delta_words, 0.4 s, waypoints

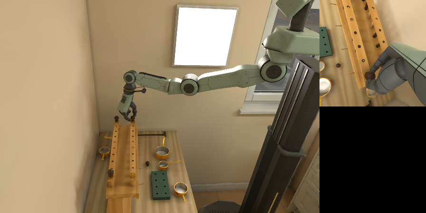R -131 798 1216, 31 90 31, -63 44 -64, 10, tips 19 37 148, 21 77 150, 8 54 76, -13 52 67. Base. Camera 1147, 3 51 86, 100 -5 0

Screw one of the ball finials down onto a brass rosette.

R down 1 away 3 cw 35 close 10t505533487i506467487m500499501r500500500 B500500500
